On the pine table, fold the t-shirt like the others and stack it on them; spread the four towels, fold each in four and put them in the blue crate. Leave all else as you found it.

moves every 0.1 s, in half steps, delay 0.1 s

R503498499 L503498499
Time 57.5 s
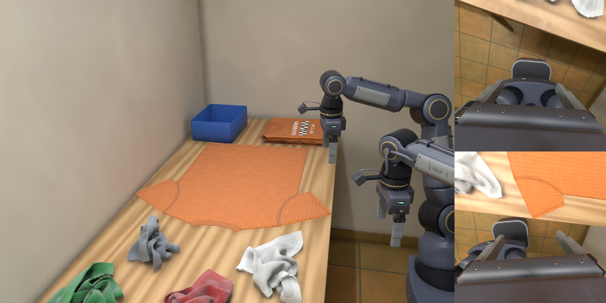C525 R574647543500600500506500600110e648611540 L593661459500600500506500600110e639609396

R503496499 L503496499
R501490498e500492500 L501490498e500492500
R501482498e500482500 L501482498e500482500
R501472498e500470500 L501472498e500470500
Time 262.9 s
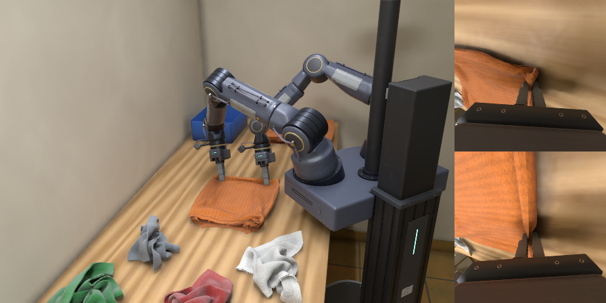C525 R529704599509589456525541588008e581598629 L484704612509589456525541588009e489596583

hold
hold
R505506496
hold
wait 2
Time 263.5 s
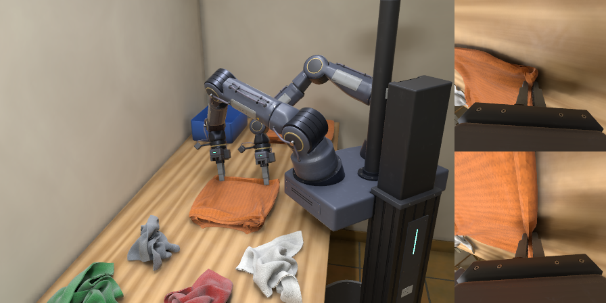C525 R528704599508589455525542587008e581598630 L484704612508589455525542588008e490596584

R505494496 L502490494
R504480493503498499500 L503476492503500499500
R504460493506498499500 L503458492506500499500
R503444495507500497500 L502444494507500497500
R503434495508500498500 L502432494507500497500e498454466
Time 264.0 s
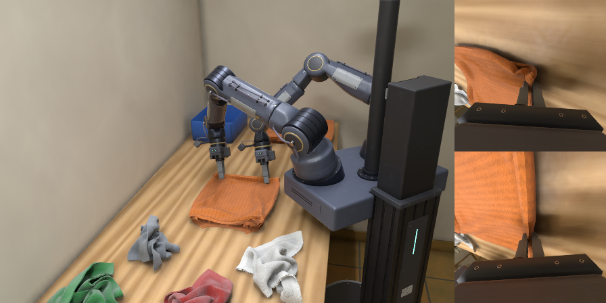C525 R529698598509590457525539588008e582592627 L484698611509590457525539589007e490589580

R500430496508500498500 L503428495508500498500e499452461
R502426494508500498500 L502426494508500498500
R502424494508500498500 L502426494508500498500
R502424494508500498500 L500424493507500497500
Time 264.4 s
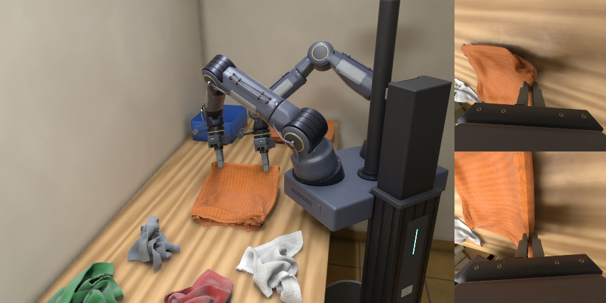C525 R529684597511592463525534591008e585580623 L484684610511592463526534591007e490579571

R500424493508500498500 L500424493508500498500
R500426493508500495500 L500424493509500497500
R501428491508500495500 L501426491509500497500
R500426493508500498500 L501426491507500497500
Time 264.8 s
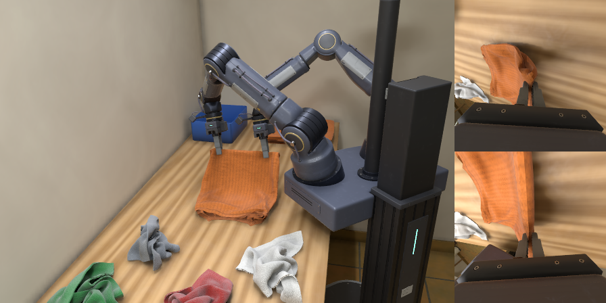C525 R528669596513594468526528592008e588571617 L483669609513594469526527593007e493569562

R501426491508500498500 L501426491508500498500
R501428491508500498500 L501426491508500498500e513470458
R500426488509500497500 L499426490508500498500
R499424490509500497500 L499426490508500498500
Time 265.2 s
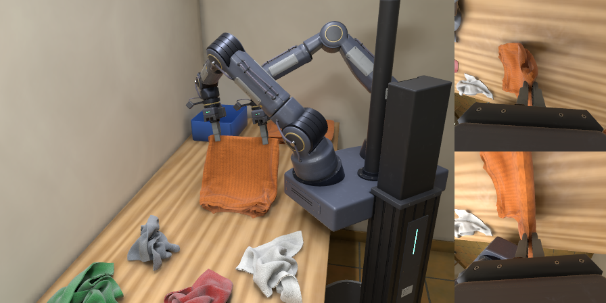C525 R528654594514596474527522594008e591564611 L483654607514596474527521594007e497561554

R501426491509500497500 L501426491509500497500
R502426494508500498500 L502424494509500497500
R502426494508500498500 L502424494508500498500
R503426495508500498500 L502424494508500498500
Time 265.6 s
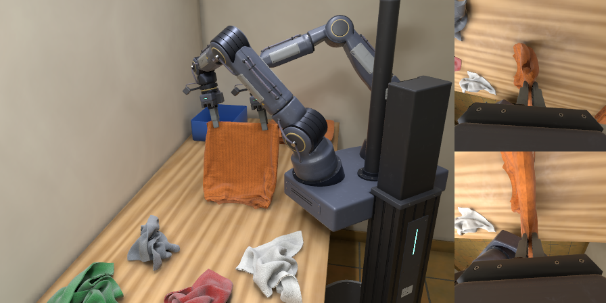C525 R527638593516597480527515595008e594559606 L482638605516597481527515595007e501556547

R502424494509500497500 L502424497509500497500
R503424495509500497500 L500426496509500497500
R500426496509500497500 L500426496508500498500
R502424497508500498500 L503424495508500498500
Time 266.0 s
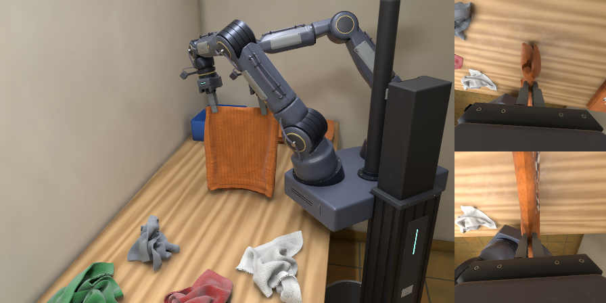C525 R527621592518598487527507596008e595556601 L482621604518598488527507596007e505552542

R502428497508500498500 L504426498508500498500
R504432498508500498500 L504432498507500497500
R504446498507500497500 L502444497507500497500
R504458498506500499500 L504458498
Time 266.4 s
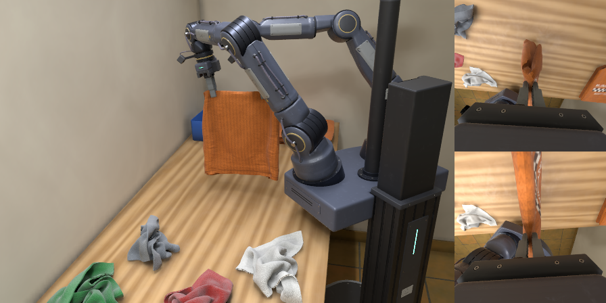C525 R527609591519598492528503596007e594555597 L482609604519598492527503596007e508550539

R504470498 L503468499503500499500
R503484499503500499500 L503482499
R503494499
hold
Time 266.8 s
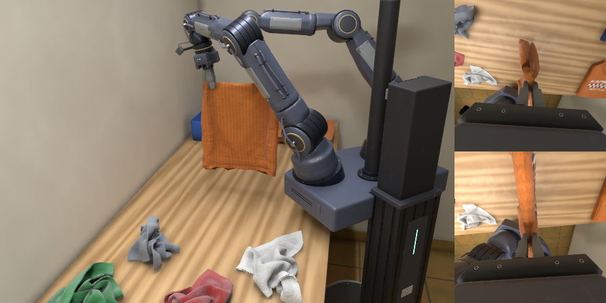C525 R527604591520598494528500596007e593555596 L482604604520598494528500596007e508549539

hold
hold
hold
hold
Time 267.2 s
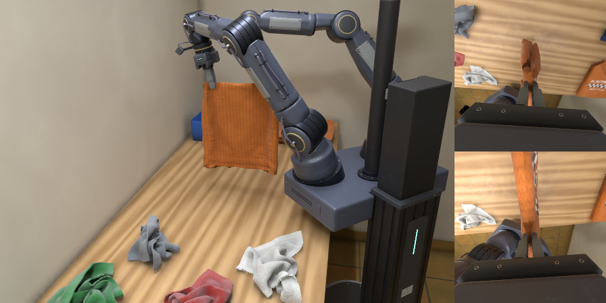C525 R527604591520598494528500596007e593555596 L482604604520598494527501596007e508549539

L506498499
hold
hold
hold
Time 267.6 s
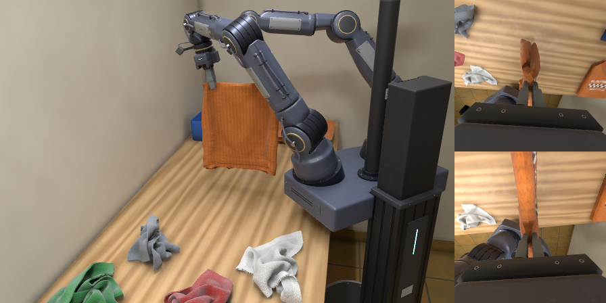C525 R527604591520598494528500596007e593555596 L482604604520598494527501596007e509549539

hold
hold
hold
hold
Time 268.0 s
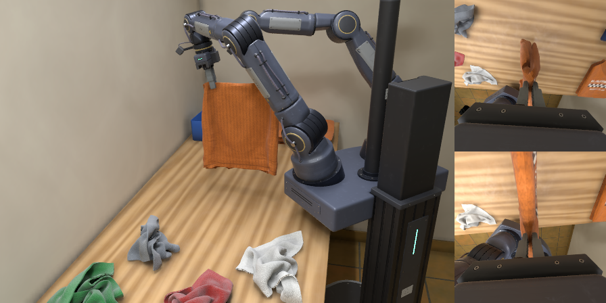C525 R527604591520598494528500596007e593555596 L482604604520598494527501596007e509549539

hold
hold
hold
hold
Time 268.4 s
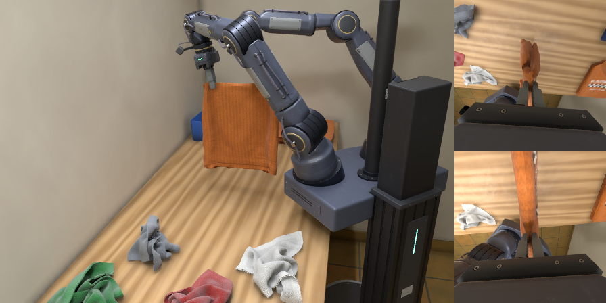C525 R527604591520598494528500596007e593555596 L482604604520598494527501596007e509549539

hold
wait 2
R509498515500496500500 L505498510503496499500
R513498535502492501500 L509496523504492500500
R519498555504488500500 L515496536503488502500
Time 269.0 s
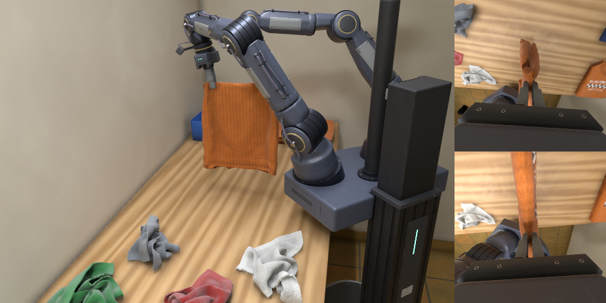C525 R528604595520598495525500597007e594555597 L483604606520598496525499597007e508549540

R523496567504484500500 L520498543503484502500
R527496579504482500500 L522498550504482500500
R530498590504480500500 L524496556504480500500
R531498592504478500500 L527496558504478500500e489512528
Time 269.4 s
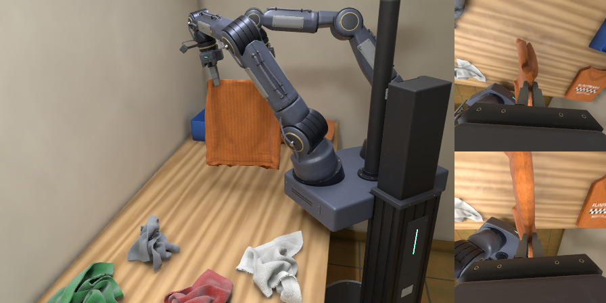C525 R532604610520598500513497599007e599554603 L486604616520598500513497599007e507551545

R531498592504478500500 L529498559506478502500
R530496590505478503500 L528498556506478502500
R530496590505478503500 L532496554506478502500
R531498592506478502500 L532496554504478500500
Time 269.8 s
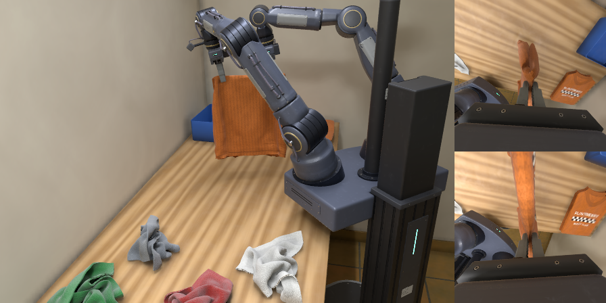C525 R538603629518598506497495600007e604553609 L492603628518598506497494600007e507552550

R531498592506476502500 L534496555504478500500
R533498590504476500500 L536498554506476502500
R533496590504476500500 L540496552506476502500
R534496591506476502500 L543498551506476502500
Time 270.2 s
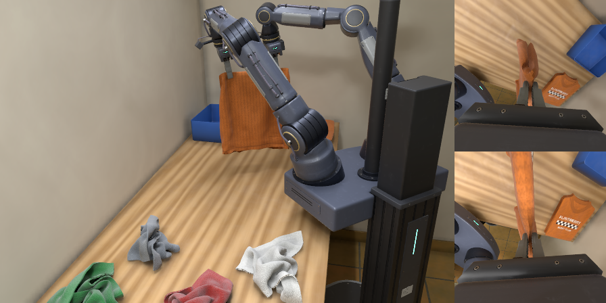C525 R544603648516598512481492598007e609554615 L499603639516598512481491598007e508553556

R534496588506476502500 L544498550505476503500
R536498588506476502500 L548496547505474503500
R538498586506474502500 L551496547506474502500
R539496587506472502500 L555496547506474502500
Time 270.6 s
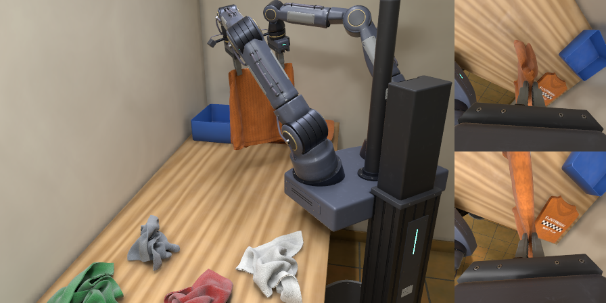C525 R551603667512598518464488593007e614555621 L508603650512598518464487592007e512553561

R540496585506472502500 L558496547506474502500
R540496583508474503500 L562496544506472502500
R542496582508472503500 L565498544506472502500
R540496578506472502500 L567498540506472502500e524502532
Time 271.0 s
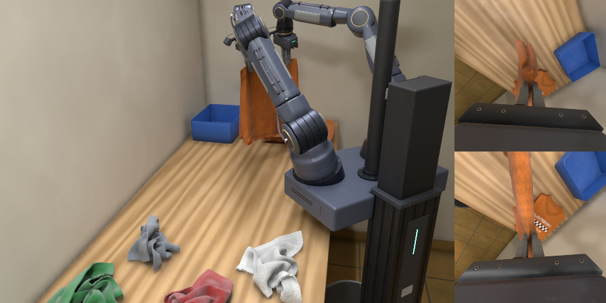C525 R559603685507597524447483583007e619556626 L521603659507597524447483583007e518552567

R540498575506472502500 L565498539506472502500
R533498567506474502500 L560496536506474502500
R531498556506478502500 L553496529504478500500
R523498538504484500500 L537496519504484500500
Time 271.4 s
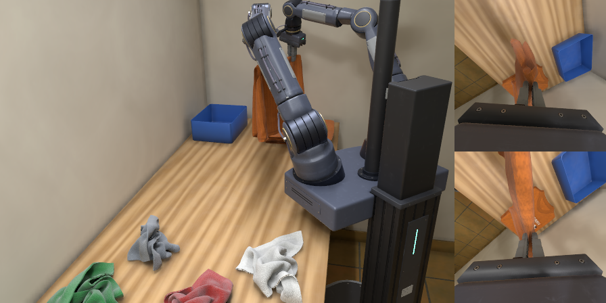C525 R567603699501596528433480572007e624558631 L533603667501596528433480572007e524552573

R516498527503490499500 L527498513504490500500
R507498512502494501500 L516498505503494499500
hold
hold
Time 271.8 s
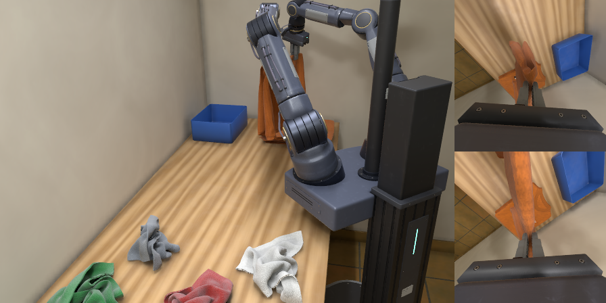C525 R569603703499596529430479568007e625559632 L537602669500596529430479568007e526552574

L499498497
hold
hold
L499498497
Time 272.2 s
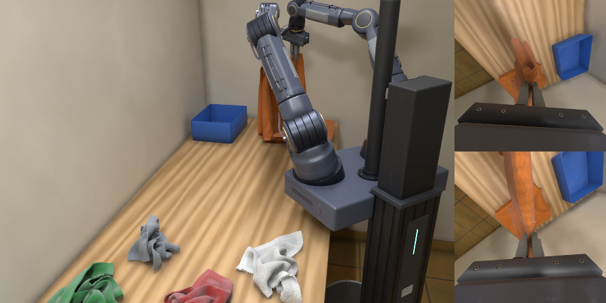C525 R569603703500596529430479568007e625559632 L536602669500596529430479568007e526552574

R500496496 L498498496
hold
hold
hold
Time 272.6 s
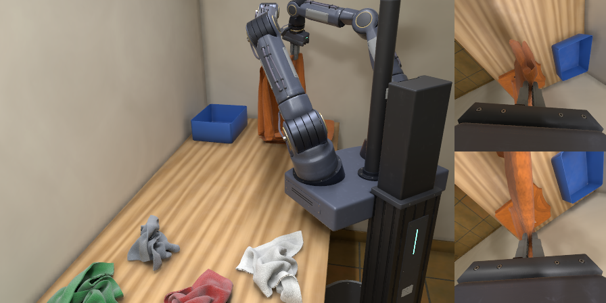C525 R568602703500596529430479568007e625559632 L536602669500596530430479568007e526552574

hold
hold
B502495503
B506488508
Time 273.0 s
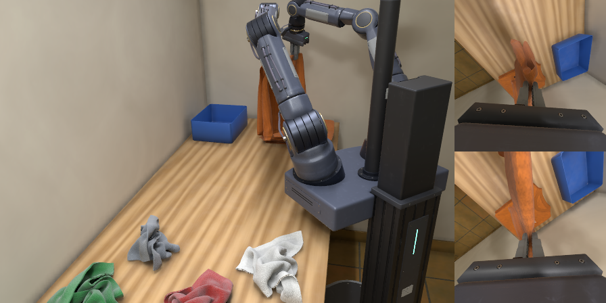C525 R568602703500596529430479568007e625559632 L536602669500596530430479568007e526552574

R503500499 B511479515
B516471521
B520464526
B523457530
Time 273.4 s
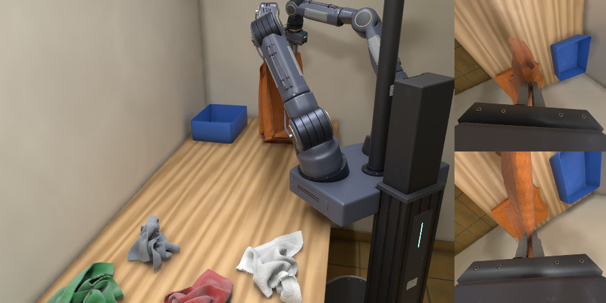C525 R566603711498596529426479564007e627559644 L536602676499596530426479564007e532552580

B526451534
B529446539
B533442543
L502500501 B534439544
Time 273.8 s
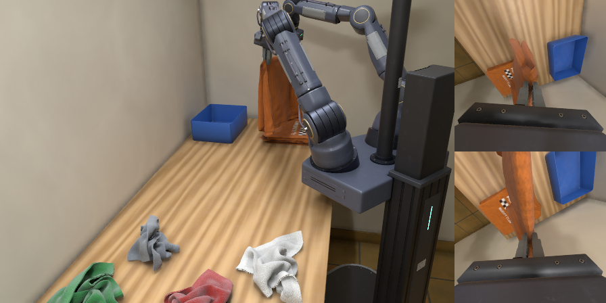C525 R563602726495596529420479555007e630559666 L536602688495596529420479556007e542552593

B535437545
B536435547
B536436547
B535436546
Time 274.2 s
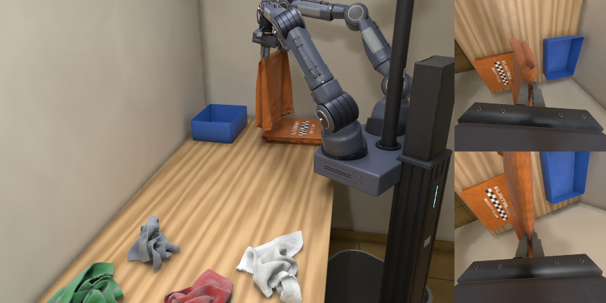C525 R555603744491596528413479545007e630559693 L534603703492596528413479545007e552552609

B534438544
B532442541
B529449537
B526454533
